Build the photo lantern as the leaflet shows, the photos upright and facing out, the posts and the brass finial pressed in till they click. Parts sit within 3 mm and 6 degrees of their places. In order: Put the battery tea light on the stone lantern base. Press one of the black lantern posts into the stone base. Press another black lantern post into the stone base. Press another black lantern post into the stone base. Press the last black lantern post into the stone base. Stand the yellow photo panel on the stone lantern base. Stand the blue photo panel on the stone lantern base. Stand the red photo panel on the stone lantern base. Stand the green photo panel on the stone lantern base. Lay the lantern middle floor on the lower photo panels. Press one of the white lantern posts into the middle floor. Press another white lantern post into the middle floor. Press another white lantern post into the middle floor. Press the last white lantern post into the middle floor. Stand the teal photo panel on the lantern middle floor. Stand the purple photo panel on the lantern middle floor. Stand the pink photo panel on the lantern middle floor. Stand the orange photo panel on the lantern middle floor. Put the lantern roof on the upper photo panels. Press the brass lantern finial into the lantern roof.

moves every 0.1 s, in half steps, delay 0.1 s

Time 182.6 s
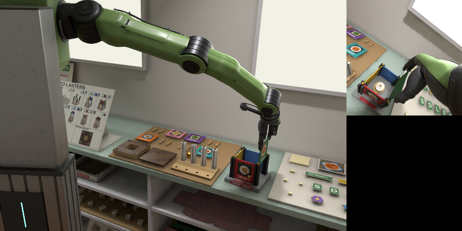C521 R588625517498600505548497588079t515500625i524592626m506597625r490541559e519540484

R497518501498502495500
R497524501494500490500
R497528501491500488500
R497532501488500484500
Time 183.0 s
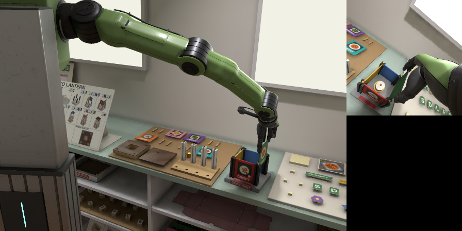C521 R587629517503600502548497588079t515500625i524592626m506597625r490541559e519541482

R496532503487500482500
R496530503489500483500
R497526501489500483500
R497524501490500485500
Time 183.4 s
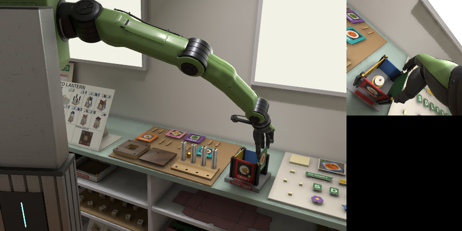C521 R587636517515599494548498588079t515500625i524592626m506597625r490541559e518542481

R499516502492500489500
R499510502495500493500t500504500m500495500
Rt500501500m500498500
R498502499498500499500t500499500i500501500m500501500
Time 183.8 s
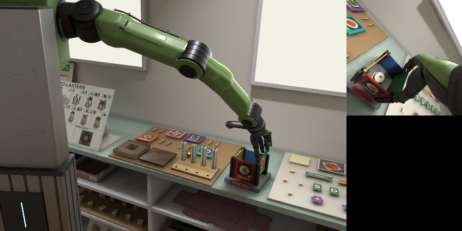C521 R587639517523597489548499588080t515500624i524592626m506597625r490541559e517543480

R500500500t500498500i500503500m500502500
Rt500497500i500504500m500503500
R500500500t500496500i500505500m500504500
Rt500495500i500507500r500499503
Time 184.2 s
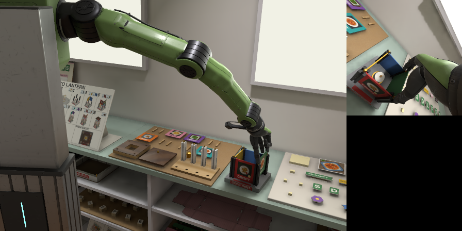C521 R587639517523597489548499588084t515498624i524594626m506600625r490541559e517543480

Rt500496500m500501500r500499505
Rr500499505
hold
Rr500500502
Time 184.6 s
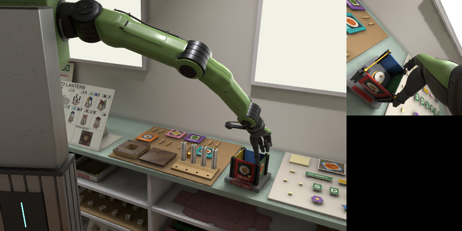C521 R587639517523597489548499588095t515492624i524601626m506602625r490540565e517543480

hold
hold
R500490500498500504500
R502480501496500507500
R503474504495498509500
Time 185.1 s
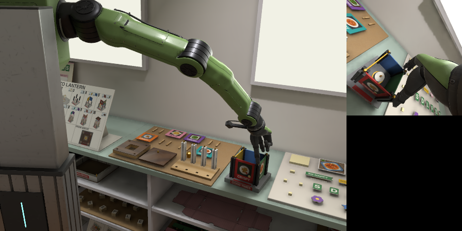C521 R588637517521597487548501588095t515492624i524601626m506602625r490540566e518540481

R501478503495498509500
R500486500496500507500
R500494500498500504500
hold
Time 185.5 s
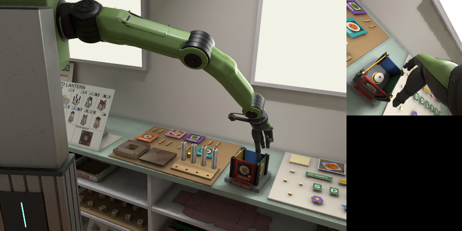C521 R587634517516598485547506588095t515492624i524601626m506602625r490540566e520537484

hold
Ri499501500m500498500
Rt500499499i497502499m499485499
Rt500497499i495503499m498456484
Rt500496499i493504498m499449464
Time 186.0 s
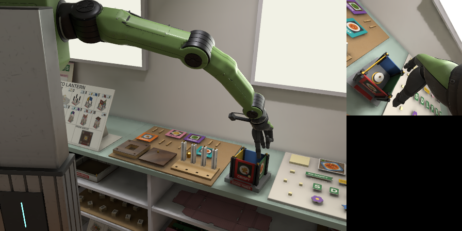C521 R588634517516598485547506588085t515491624i521601626m505582622r490540566e520536484

Rt500496499m501461454
Rm502484466
hold
Rm500499495
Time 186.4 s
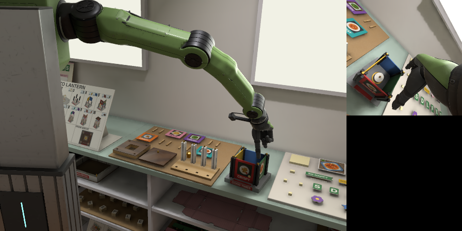C521 R588634517516598485547506588071t515488623i516603625m506544577r490540566e520536484

hold
R493500501501496503500t500512502i499493501
R478500502500486512500t500517502i499488501
R457498504502474522500t500515501i500489500
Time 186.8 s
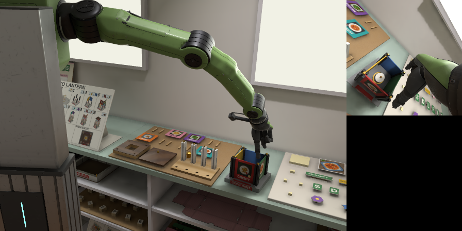C521 R585634517514598486543507590057t515498625i515596627m506543574r490540566e520536484

R431496505504460530500t500510500
R409498504507454536500t500509499i500493499
R390498501509452542500t500510500i500489500
R380502498511458543500t500503500i500495500m500500499
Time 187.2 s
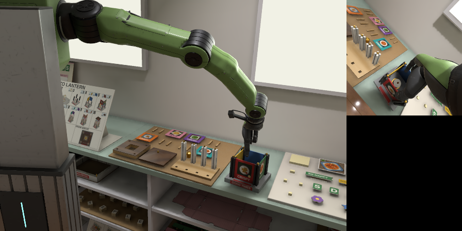C521 R567634518492599491510509599038t515511624i515584625m506543574r490540566e520536483

R376508498510466540500t500501500i500498500m501500500
R386512496507476533500t500502500i500497500m501500500
R411512496504486525500m500500501
R442510498503494515500t500499500i500499500m499500500
